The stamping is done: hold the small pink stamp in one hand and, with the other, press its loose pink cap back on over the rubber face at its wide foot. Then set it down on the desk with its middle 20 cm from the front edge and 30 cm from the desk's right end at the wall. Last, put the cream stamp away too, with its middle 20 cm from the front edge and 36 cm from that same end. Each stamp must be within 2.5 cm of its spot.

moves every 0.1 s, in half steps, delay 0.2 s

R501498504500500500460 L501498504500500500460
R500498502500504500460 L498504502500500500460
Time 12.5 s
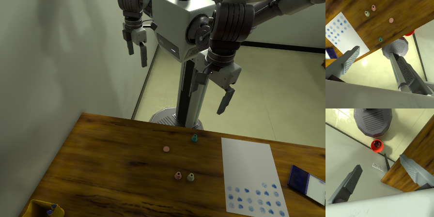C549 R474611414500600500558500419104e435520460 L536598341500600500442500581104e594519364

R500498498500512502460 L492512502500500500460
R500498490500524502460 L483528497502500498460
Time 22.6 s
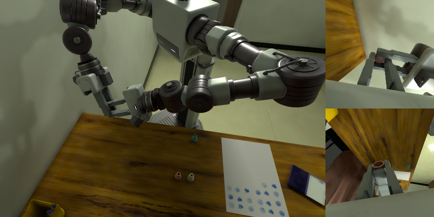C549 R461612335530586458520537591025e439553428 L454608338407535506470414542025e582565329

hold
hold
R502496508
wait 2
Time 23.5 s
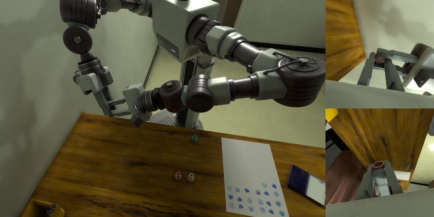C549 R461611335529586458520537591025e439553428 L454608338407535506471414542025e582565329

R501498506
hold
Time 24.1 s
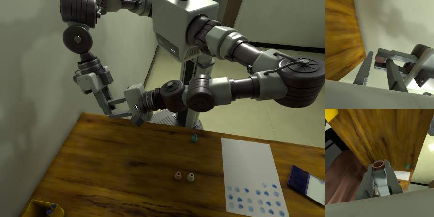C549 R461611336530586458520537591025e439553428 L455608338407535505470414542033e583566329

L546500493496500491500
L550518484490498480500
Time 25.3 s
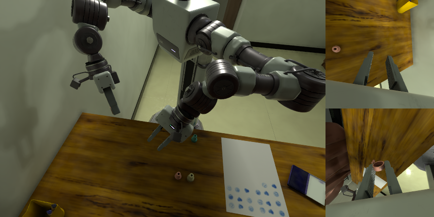C549 R465614337526588459454548575025e439549430 L496634317447581477423464552033e594575333

R516506509477428537500 L581572454483480465500e465468486
R516508509475428538500 L564562463486484472500e465472486
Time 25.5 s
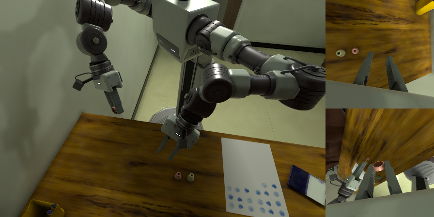C549 R466615338525588459430545555025e439547431 L505642311461586467415480549033e592573333

R516506509475430538500 L542544477490490482500
R516506509475428539500e510476508 L526532489494492489500
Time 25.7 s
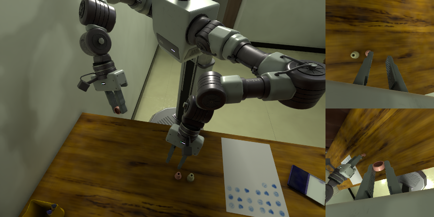C549 R467616339524588458413538531025e439545432 L513649307474588461410492543033e589570332

R516504509473430540500e512476508 L512516498
R518506509473430540500
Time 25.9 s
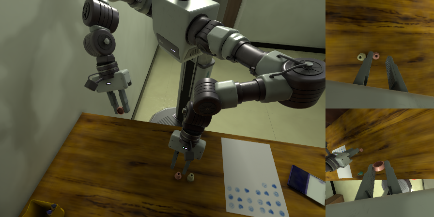C549 R470617339522587455403524498025e440541433 L517655304481588457408499540033e585568330

R516506509476440535500
R514504508479448530500
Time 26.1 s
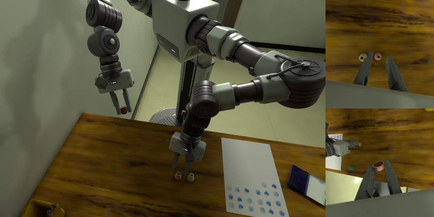C549 R471617340522586453403512478025e441539434 L517656304481588457408500539033e585568330

R509502506484462521500
R505500503489476514500
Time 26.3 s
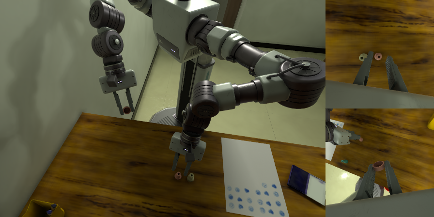C549 R472618340521585451409498458025e441538435 L517655304481588457408500539033e585568330

R503498504493488507500
hold
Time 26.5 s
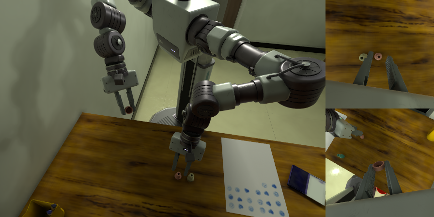C549 R473619341521583449417488446025e441536436 L517656304481588457408500539033e585568330

hold
L500504502
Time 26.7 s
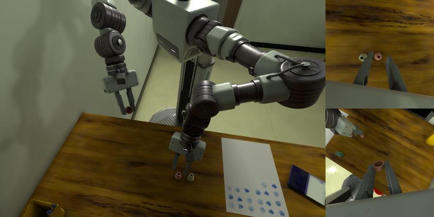C549 R473618341521583448418486445025e441536436 L517656304481588457408500539033e585568330

L500512502
L498524500
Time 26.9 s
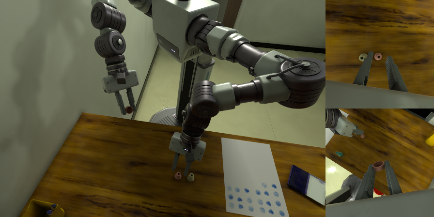C549 R473618341521583448418486445025e441536436 L517656304481588457408500539033e585568330

L498532498
L500534498
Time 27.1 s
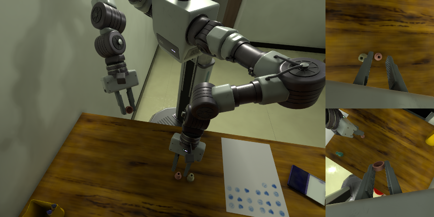C549 R473618341521583448418486445025e441536436 L517657304481588457408500539033e584568330

L500528500
L500520500
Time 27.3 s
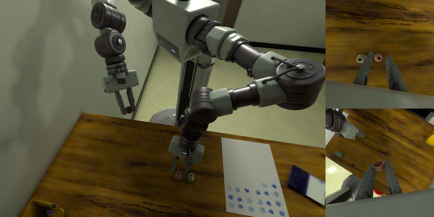C549 R473618341521583448418487445025e441536436 L517662303482588457408500539033e582569329

L498514500
hold
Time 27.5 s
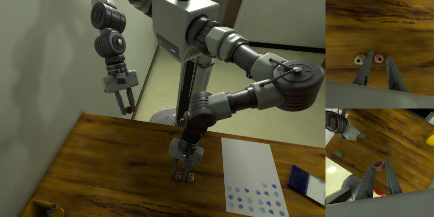C549 R473618341521583448418487445025e441536436 L517665303482588457408500539033e582569328

hold
L501498504
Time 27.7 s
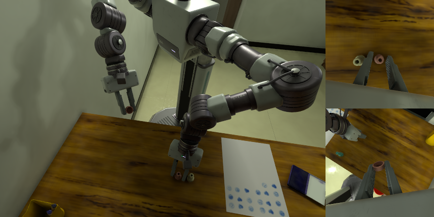C549 R473618341521583448418487445025e441536436 L516666303482588457408500539033e581569328

L501498504500502500467
hold
L500498502500500500500
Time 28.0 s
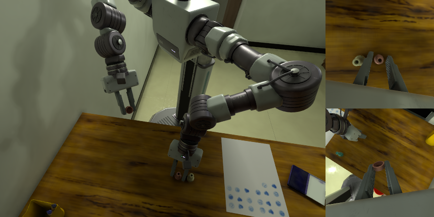C549 R473618341521583448418487445025e441536436 L516666303481588457408500539033e581569328

hold
hold
